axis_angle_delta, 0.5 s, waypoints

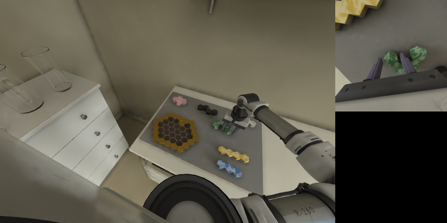R 728 -135 33, -1 0 -100, 15 99 0, 49. Base. Camera 242 31 625, 61 26 -75, 40 -92 0

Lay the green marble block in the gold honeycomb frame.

position: 0.0 0.0 -0.2; rotation: -0.01 -0.95 0.31 0.1; gripper: 2.5
base: 0.0 0.0 0.0
